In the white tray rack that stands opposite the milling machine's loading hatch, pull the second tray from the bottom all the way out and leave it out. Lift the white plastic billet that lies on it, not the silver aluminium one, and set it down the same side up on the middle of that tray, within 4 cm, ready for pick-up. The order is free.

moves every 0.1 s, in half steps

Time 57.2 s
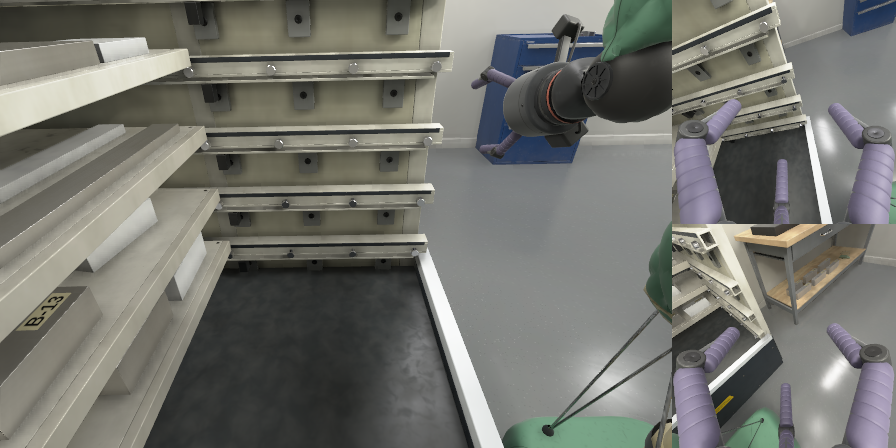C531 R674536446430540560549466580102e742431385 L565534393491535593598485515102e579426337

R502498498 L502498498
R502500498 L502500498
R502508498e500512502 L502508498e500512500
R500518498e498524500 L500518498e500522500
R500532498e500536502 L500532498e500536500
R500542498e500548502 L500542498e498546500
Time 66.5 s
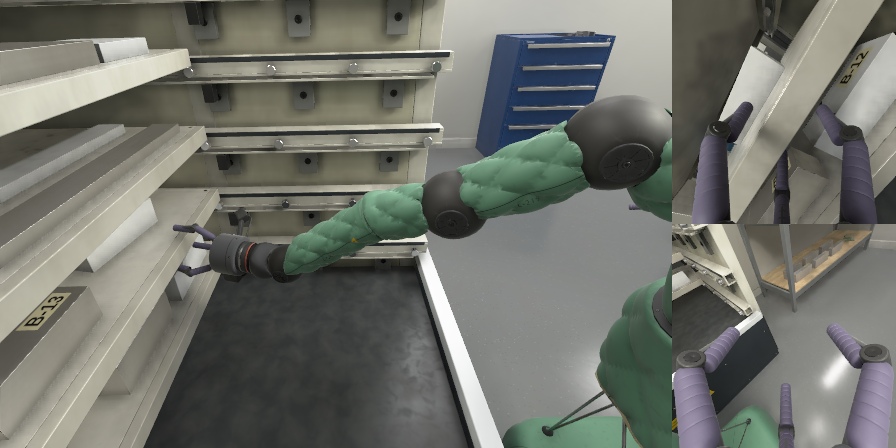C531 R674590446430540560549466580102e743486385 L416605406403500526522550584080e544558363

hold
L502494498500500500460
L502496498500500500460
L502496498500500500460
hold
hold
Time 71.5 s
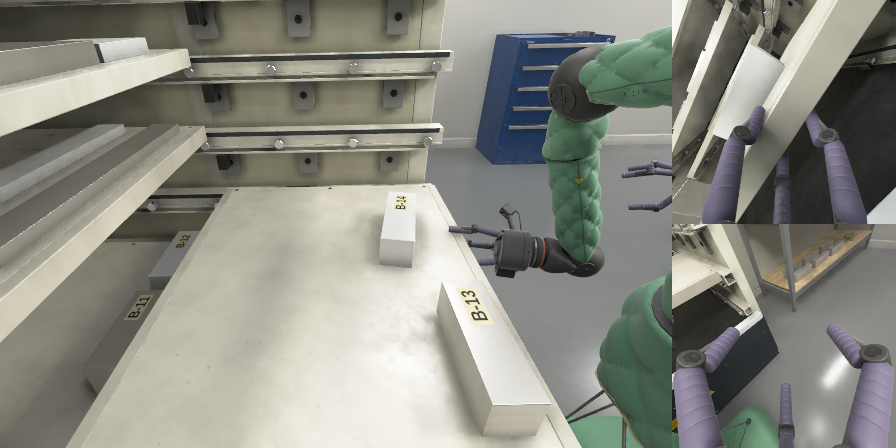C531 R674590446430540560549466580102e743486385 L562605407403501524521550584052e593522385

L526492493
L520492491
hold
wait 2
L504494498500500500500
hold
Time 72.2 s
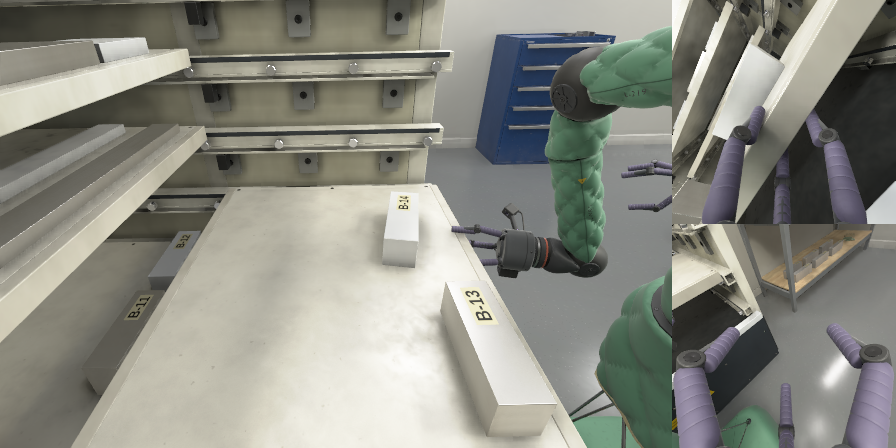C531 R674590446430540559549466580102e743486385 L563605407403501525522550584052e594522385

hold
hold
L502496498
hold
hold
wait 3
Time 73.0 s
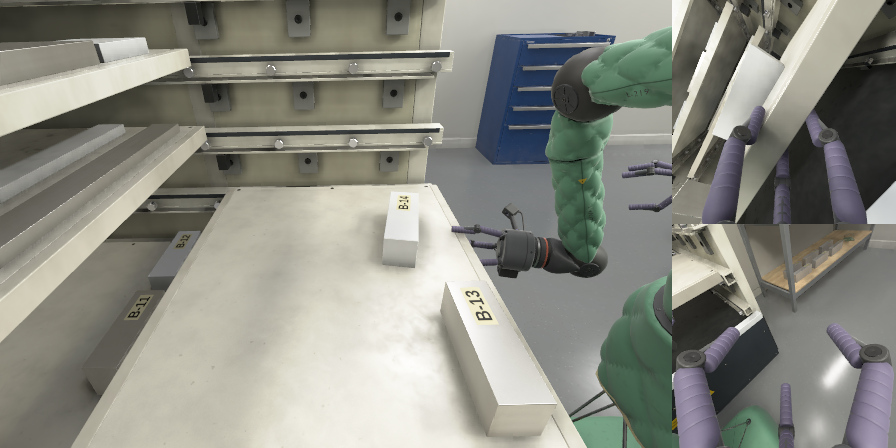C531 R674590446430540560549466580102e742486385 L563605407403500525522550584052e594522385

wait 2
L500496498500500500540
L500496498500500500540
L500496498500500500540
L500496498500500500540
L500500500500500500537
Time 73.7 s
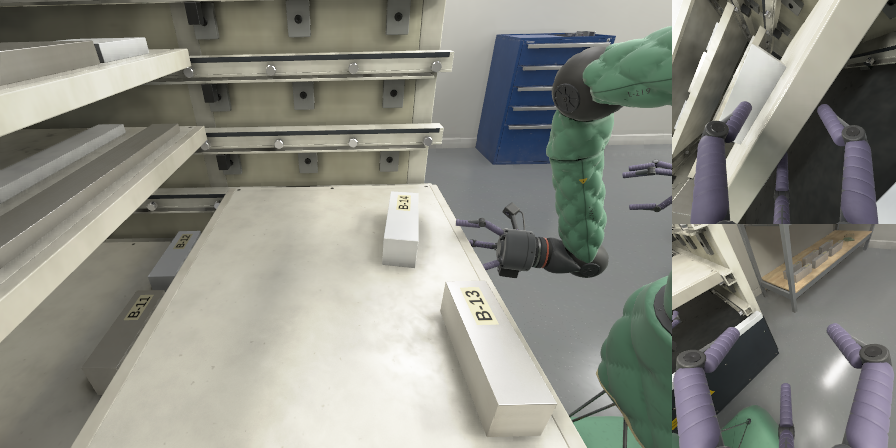C531 R674590446430540560549466580102e742486385 L563604406403500525522550584091e594522385

hold
hold
hold
L504498498
L520496493500502500500
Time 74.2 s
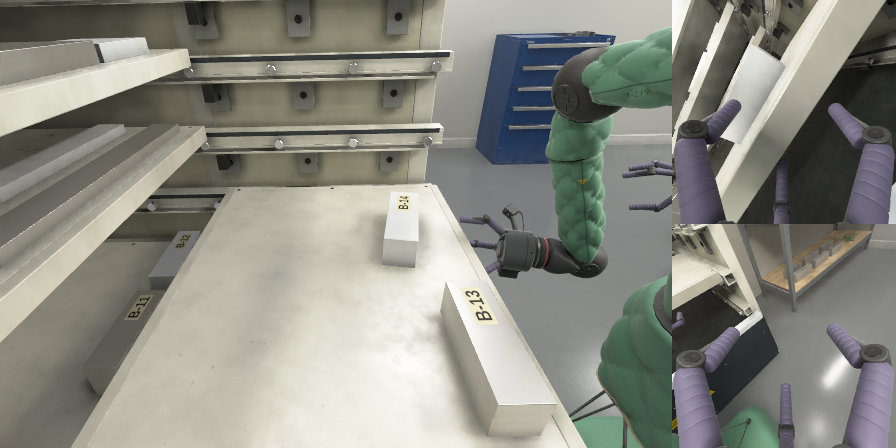C531 R674590446430540560549466580102e742486385 L563605407403500525521550584102e594522386

L541494486e527500515
L557492483e541500528
L561492483e549500528
L554472491502508500500e543478512
Re500502502 L544448500504514498500e535450482
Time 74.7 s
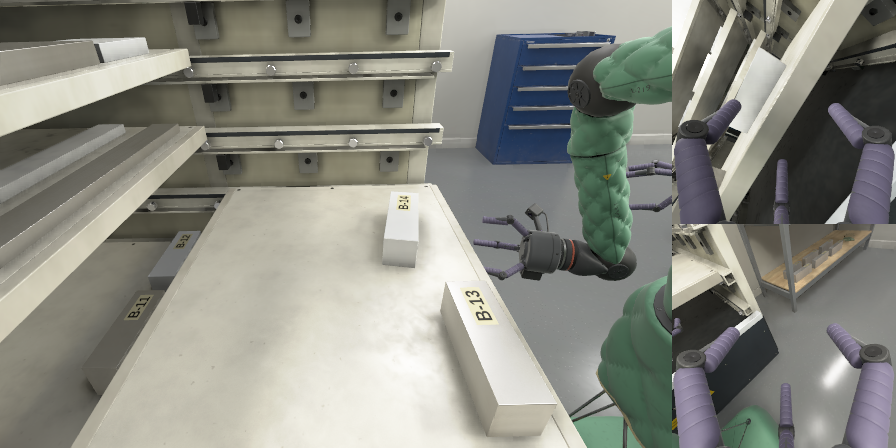C531 R674590446430540559549467580102e742486385 L575602404404500528524550583102e602521389

Re500500500 L527426511504520492500e518414457
L513422515501520482500
L503432516497522472500
L501442514492522464500
L497446512492522460500
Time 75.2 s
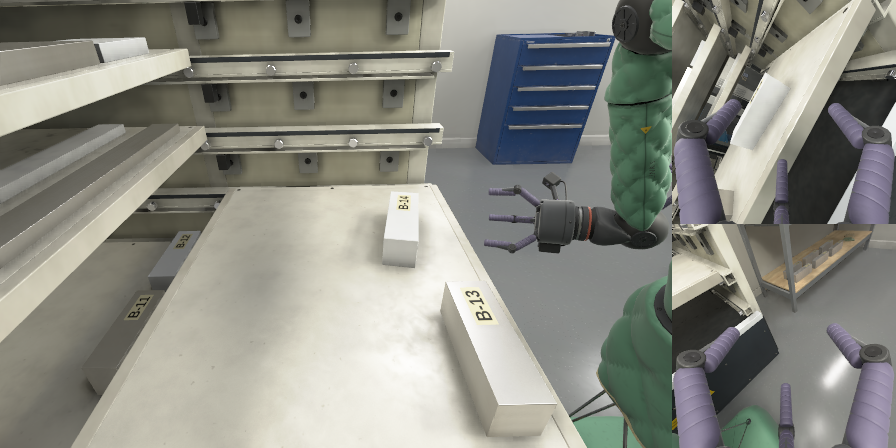C531 R674590446430540559549466580102e742486385 L577588407411517542545545577102e602499376

L495444512494520458500
L487440511498520458500
L476438509500518458500
L456434504498518456500e482414295
L434434499494520458500e513428287
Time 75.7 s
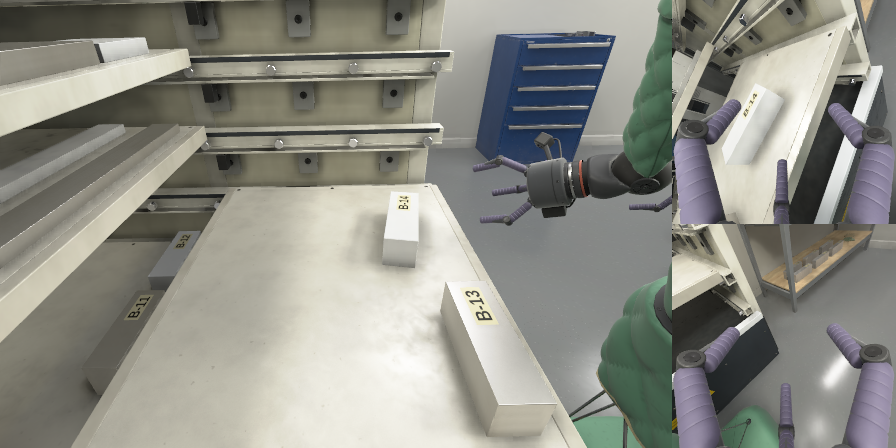C531 R674590446430540559549466580102e742486385 L572576410428545553568529568102e594475344

L418442494486522465500e552450309
L411456488481524471500e581470368
L411470484475528477500e585478432
L415478482473530479500
L421486480471534483500
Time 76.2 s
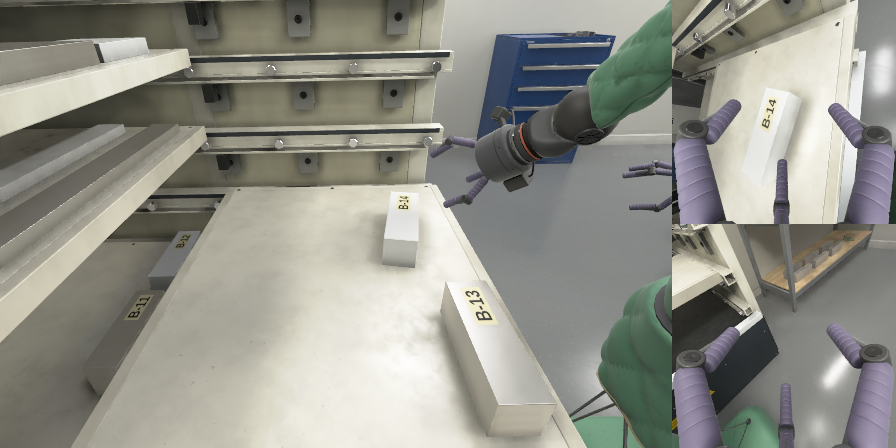C531 R674590446430540560549466580102e742486385 L553568408449565556584524548102e607467317

L427490480473536483500
L433496477475538483500
L437496475475538483500
L443498473477538483500
L447500473479538483500
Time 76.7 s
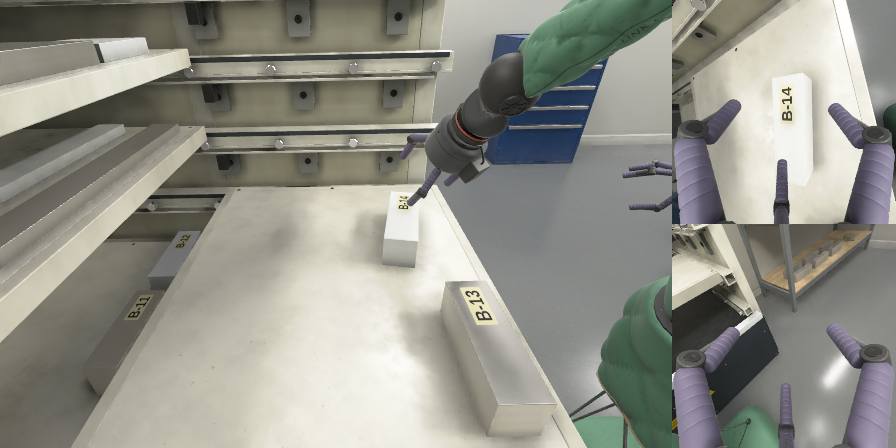C531 R674590446430540560549466580102e742486385 L539568403473580553596521518102e611467325

L455502472483536483500
L461502472487534483500
L469504472489530483500
L473504473489528485500
L481506475491524486500
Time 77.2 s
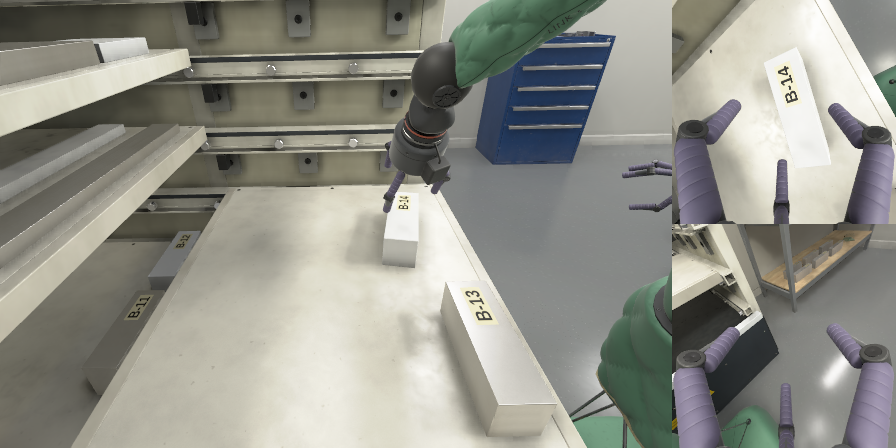C531 R674590446430540560549466580102e742486385 L531569398496587549599509493102e599467334

L487506477491522486500
L493506476493518488500
L495506480495516488500
L497504484498510492500
hold
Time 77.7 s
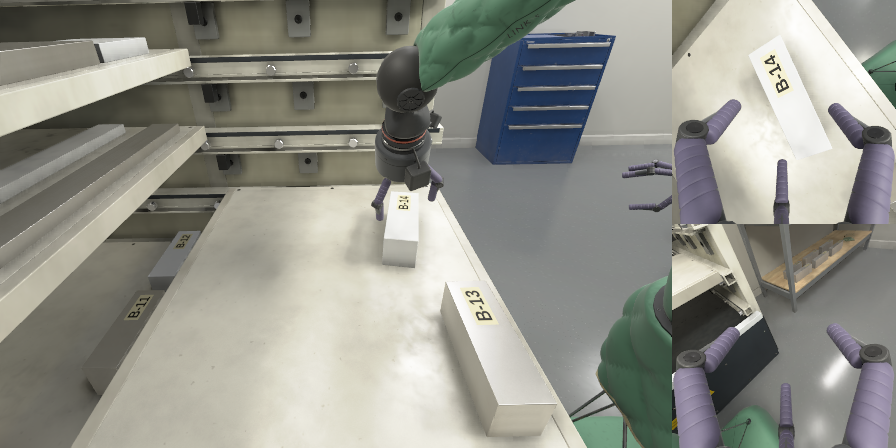C531 R674590446430540560549466580102e742486385 L529571394509589545598500481102e591469337

hold
hold
L502510506
L501524514498500500500
L503540522e479520511
L503546524
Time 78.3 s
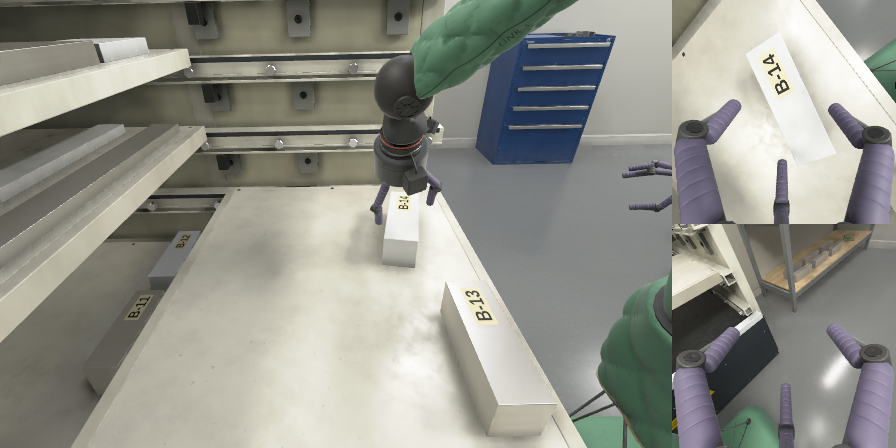C531 R674590446430540560549466580102e742486385 L529574396509589544598500481102e589471339

L507548524
L505544522
L505540520
L505534518
L505530516
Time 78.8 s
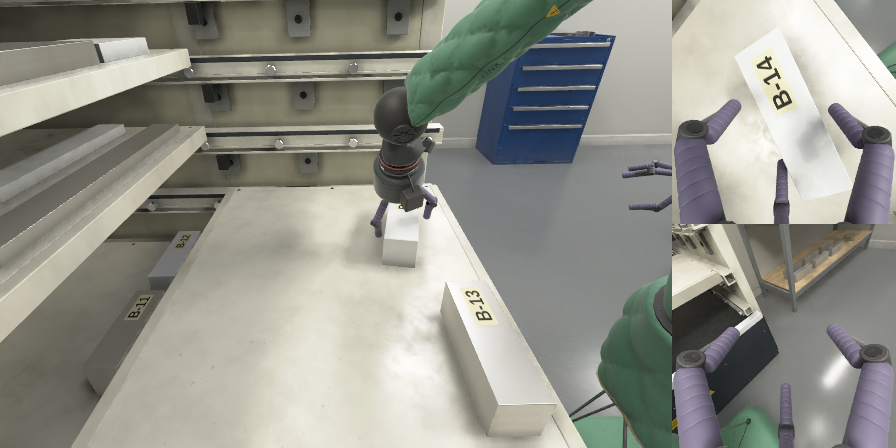C531 R674590446430540560549466580102e742486385 L530584401509589544598500480102e584475341

L505526514
L503520510
L502516508
hold
hold
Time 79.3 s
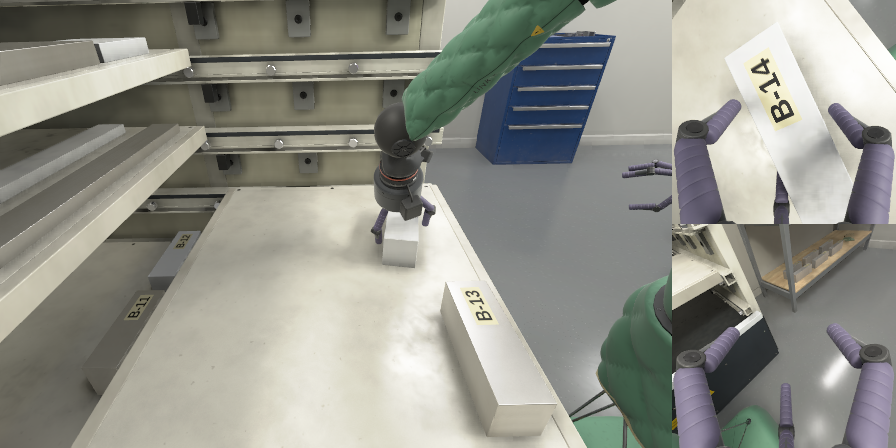C531 R674590446430540560549466580102e742486385 L530590403509589544598500481102e581477343

hold
L502496498500500500460
L502496498500500500460
L502496498500500500460
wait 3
L502498500
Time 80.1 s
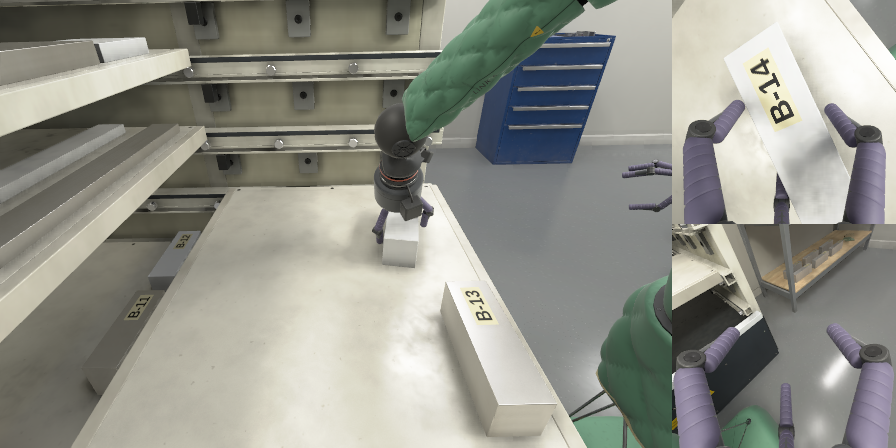C531 R674590446430540560549466580102e742486385 L530590403509589544598500481088e581477343

L502498500500500500460
L502498500500500500460
L502498498500500500490
L502498498500500500490
L502498498500500500490
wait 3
L502498500
hold
hold
L502478498
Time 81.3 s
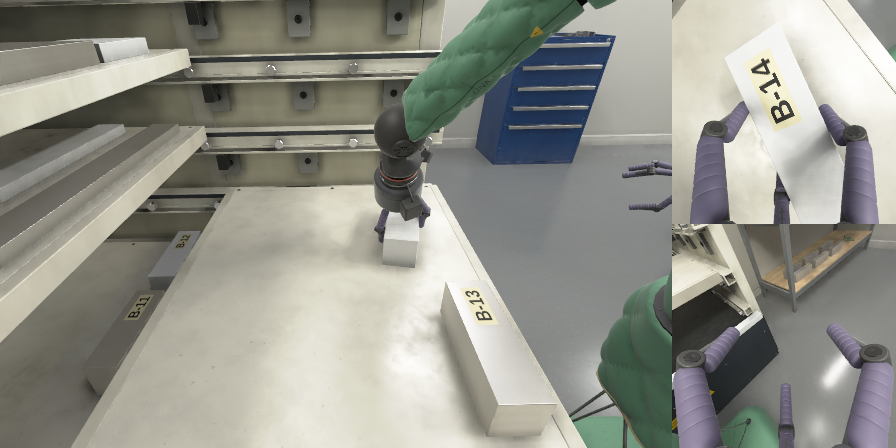C531 R674590446430540560549466580102e742486385 L530590404509589544598499481084e581477343

L500458498500498502500
L498426492500494502500
L491404482502490502500
L486398465502478500500
L479410449500466500500
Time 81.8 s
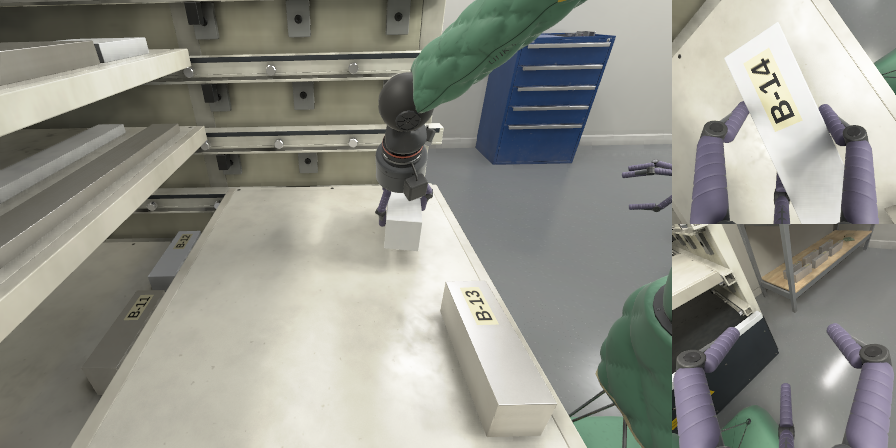C531 R674590446430540560549466580102e742486385 L529577401506589545599500486084e588472339

L473430437500458498500
L470452431500456500500
L470472429500456500500
L470482429500454500500
L472488431500454500500
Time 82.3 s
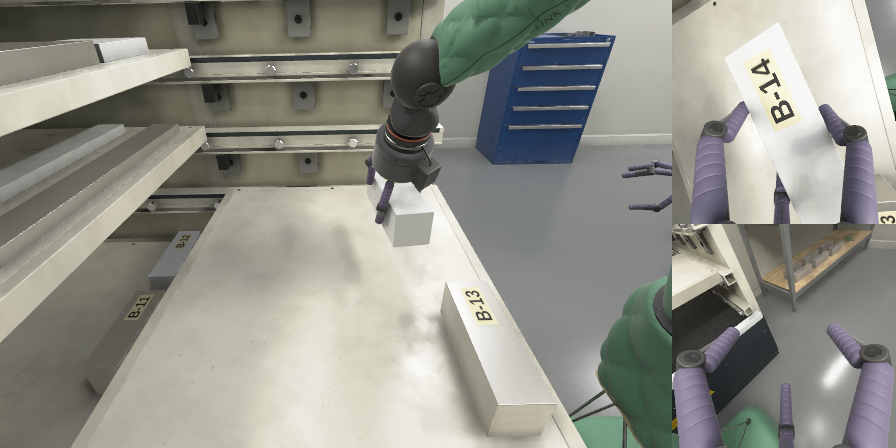C531 R674590446430540560549466580102e742486385 L523569388491589544598500518084e598467335

L473490433500454500500
L475492435500456500500
L475490437500456500500
L477490437500456500500
L477490439500454500500
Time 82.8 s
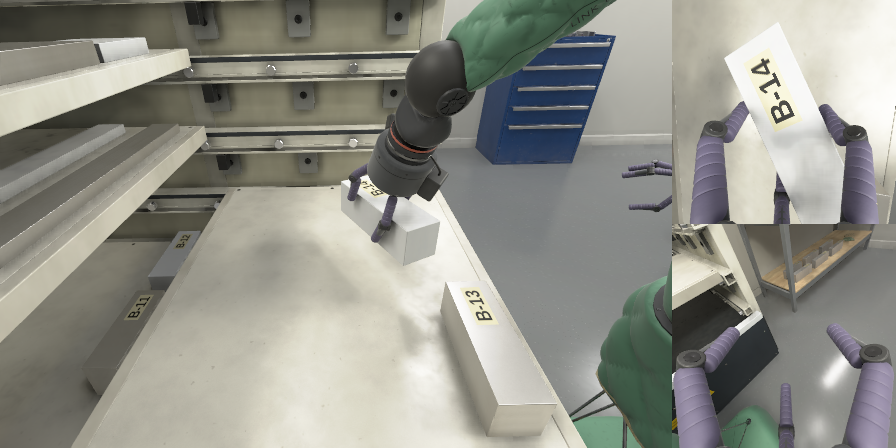C531 R674590446430540560549466580102e742486385 L516568375477589539587500550084e602466335

L477492437500454500500
L477490439500454500500
L477490437500456500500
L477490437500456500500
L477492437500456500500
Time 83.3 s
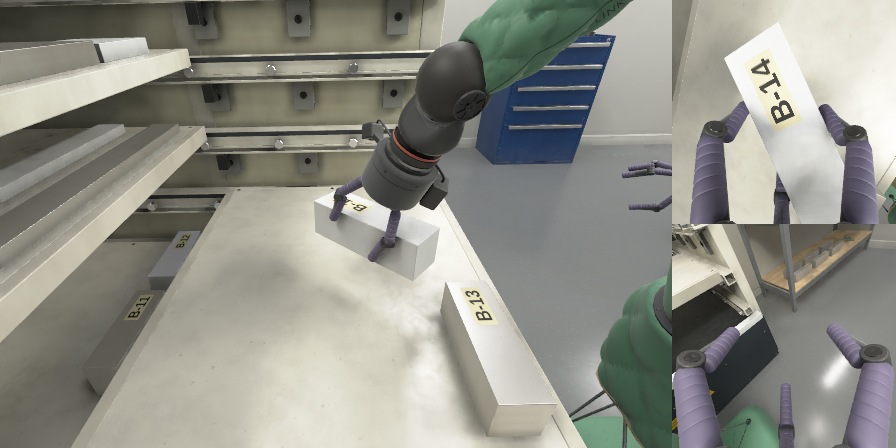C531 R674590446430540560549466580102e742486385 L511568362465589529565500576084e604465336

L477492435500454500500
L477490435500454500500
L475490433500456500500
L474490431500456500500
L474492429500456500500
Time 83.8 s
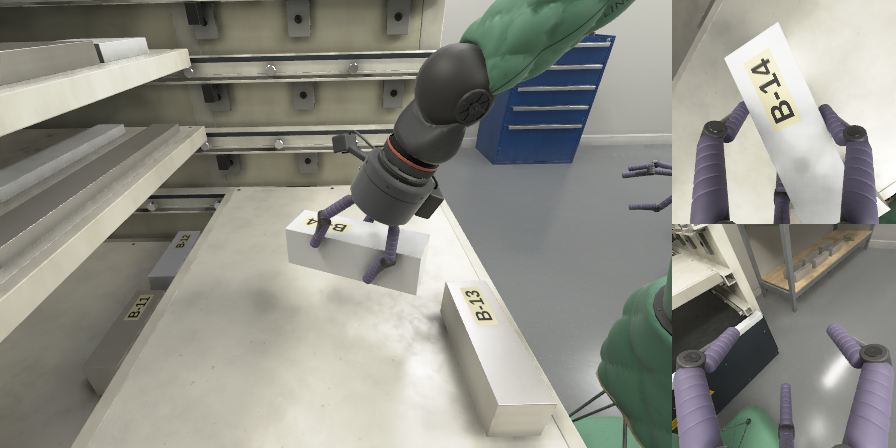C531 R674590446430540560549466580102e742486385 L505568348458589516536501593084e602464337

L474494427500458500500
L474498429500460500500
L475510433500464502500
L477520437500466502500
L483536449502476502500
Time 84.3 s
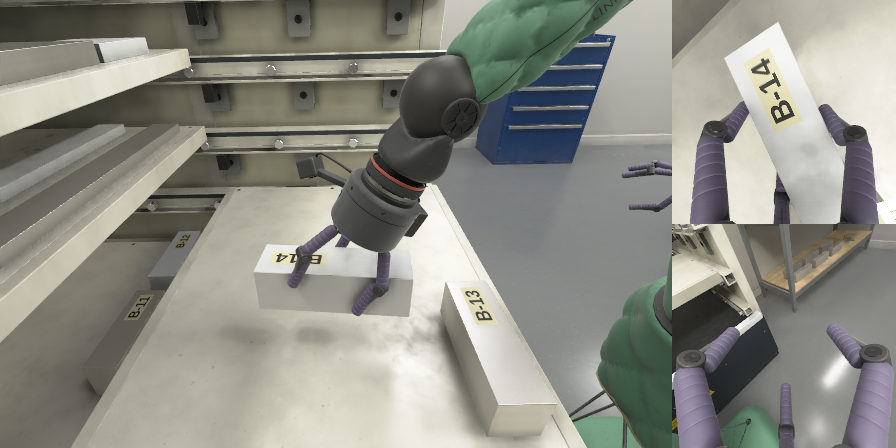C531 R674590446430540560549466580102e742486385 L498571334455589502507501600084e596465337

L488546459502484500500
L495552474e460528494
L497550484e468526496
L502542492e474526495
L504534498
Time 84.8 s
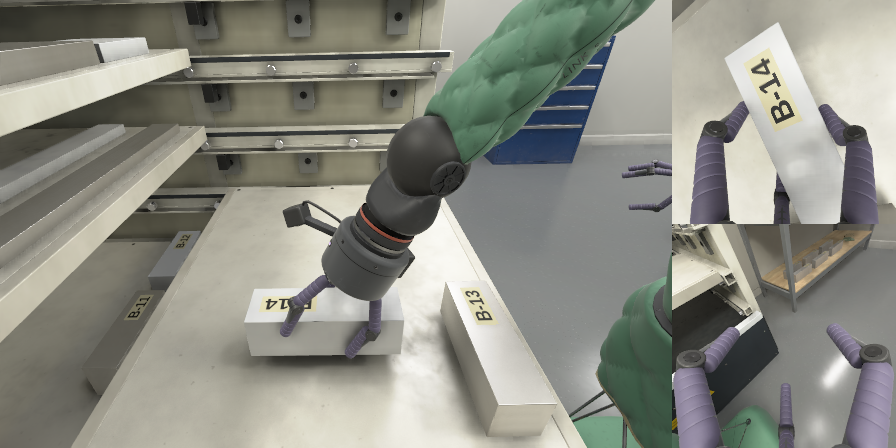C531 R674590446430540560549466580102e742486385 L496583328455589500500500600084e588470336

L504516500
hold
L504494500
hold
hold
L502500498
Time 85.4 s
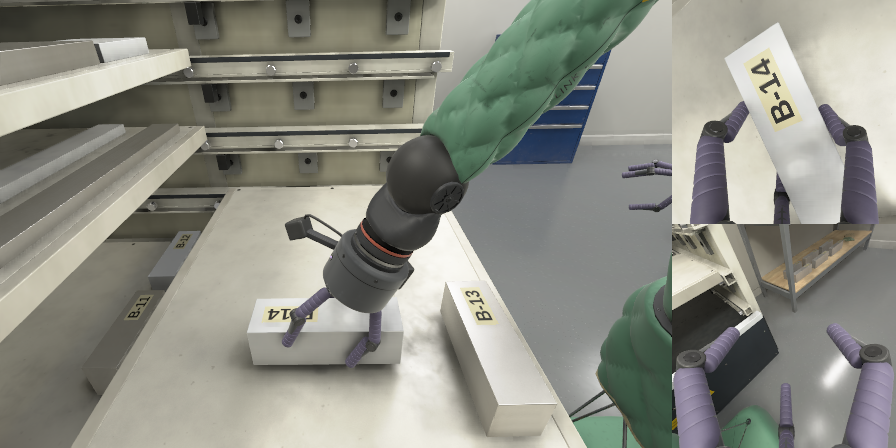C531 R674590446430540560549466580102e742486385 L496586328455589500500500600084e587472336

L502506498
L502512498
L502510498
L504506500
L504500500
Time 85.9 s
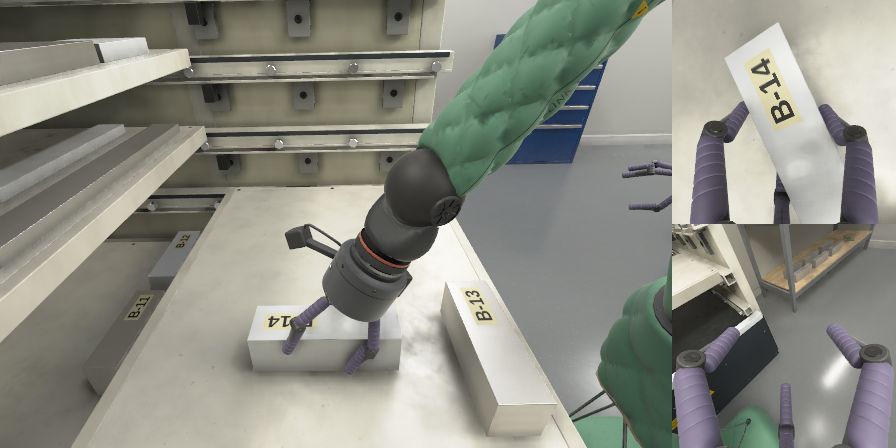C531 R674590446430540560549466580102e742486385 L496589328455589500500500600084e585473336

hold
hold
hold
L502492498500500500500
hold
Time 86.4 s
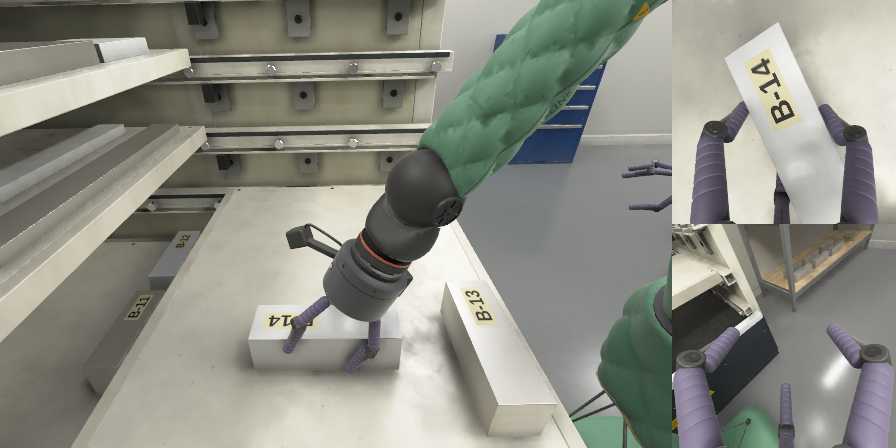C531 R674590446430540560549466580102e742486385 L496590328455589500500500600084e585474336

hold
hold
L502496498500500500518
hold
hold
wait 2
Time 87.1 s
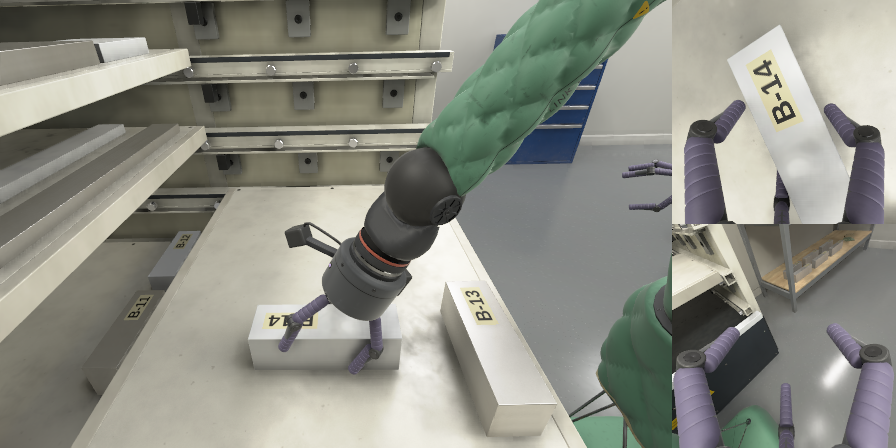C531 R674590446430540560549466580102e742486385 L496589328455589500500500600101e585473336

L504500498
L506494498
L516478497
L526456499498500500500
L536432498
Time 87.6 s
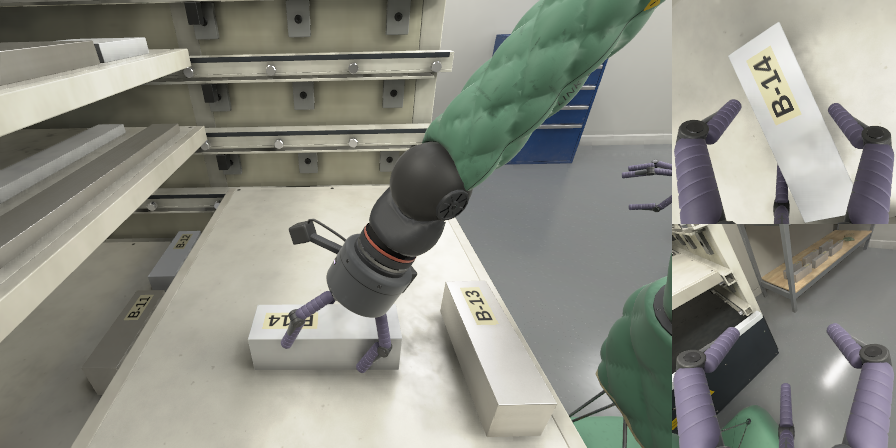C531 R674590446430540560549466580102e742486385 L498587328455589500500500600102e588472336

L540418500
L540408498
L536406498
L528408499
L520414499
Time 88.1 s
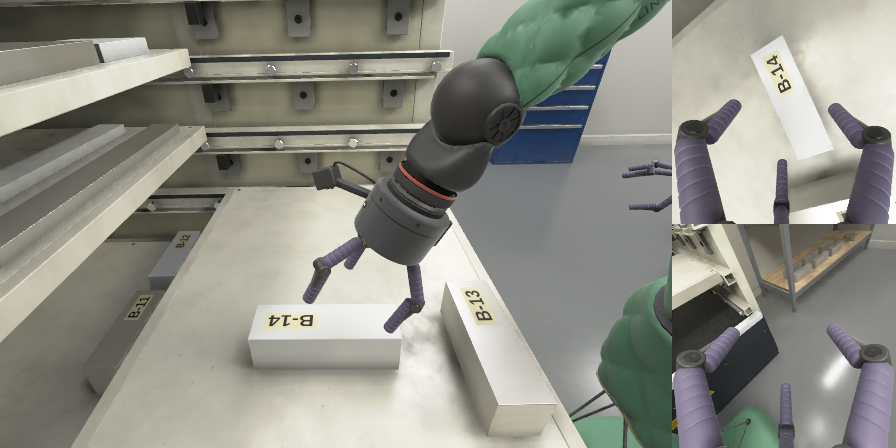C531 R674590446430540560549466580102e742486385 L505568328454589499500501600102e604464338

L516422497
L512436497
L508458498
hold
hold
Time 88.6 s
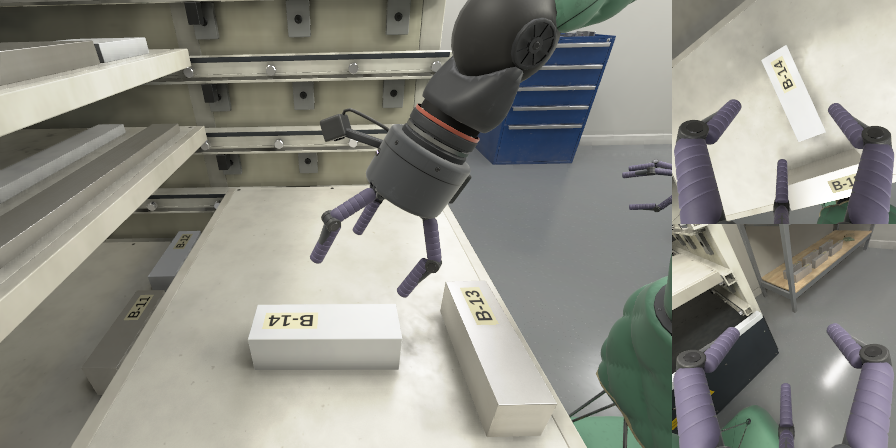C531 R674590446430540560549466580102e742486385 L508557328455589499500501600102e611461340

hold
hold
hold
hold
hold
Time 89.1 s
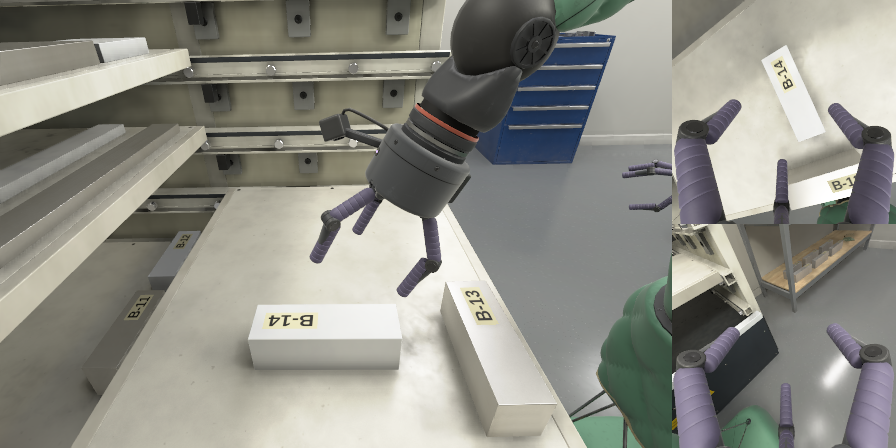C531 R674590446430540560549466580102e742486385 L508557328455589499500501600102e611461340

hold
hold
hold
hold
hold
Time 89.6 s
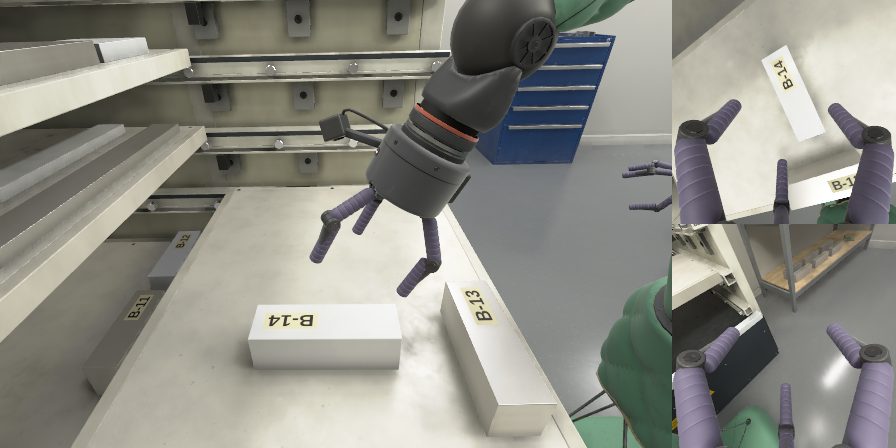C531 R674590446430540560549466580102e742486385 L507557328455589499500501600102e611461340

done
